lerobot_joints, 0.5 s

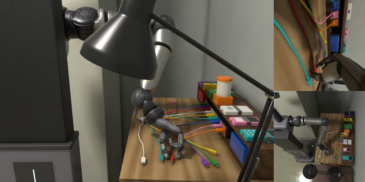R joints 132 86 -78 115 3 56 2, -199 -451 12, -58 5 -81, -8 -100 0, 8, tips 12 25 105, 13 54 105, 5 37 63, -8 34 56. Torso joints 830. Base. Camera -808 -349 392, 96 1 -28, 0 -100 -1
{"j1.pos": 132.5, "j2.pos": 86.2, "j3.pos": -78.1, "j4.pos": 115.1, "j5.pos": 3.1, "j6.pos": 55.8, "j7.pos": 1.8, "grip.pos": 10, "thumb_x.pos": 12.4, "thumb_y.pos": 24.6, "thumb_z.pos": 104.5, "index_x.pos": 12.8, "index_y.pos": 53.8, "index_z.pos": 105.0, "middle_x.pos": 5.2, "middle_y.pos": 36.6, "middle_z.pos": 62.6, "ring_x.pos": -8.3, "ring_y.pos": 33.8, "ring_z.pos": 56.1, "t1.pos": 830.0, "forward.pos": 0.0, "left.pos": 0.0, "turn_left.pos": 0.0}

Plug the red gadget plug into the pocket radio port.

{"j1.pos": 132.7, "j2.pos": 86.7, "j3.pos": -77.7, "j4.pos": 114.6, "j5.pos": 4.1, "j6.pos": 55.7, "j7.pos": 0.5, "grip.pos": 0, "thumb_x.pos": 12.2, "thumb_y.pos": 32.9, "thumb_z.pos": 104.7, "index_x.pos": 12.9, "index_y.pos": 47.5, "index_z.pos": 105.2, "middle_x.pos": 5.2, "middle_y.pos": 36.5, "middle_z.pos": 62.6, "ring_x.pos": -8.3, "ring_y.pos": 33.8, "ring_z.pos": 55.1, "t1.pos": 829.9, "forward.pos": 0.0, "left.pos": 0.1, "turn_left.pos": 0.0}
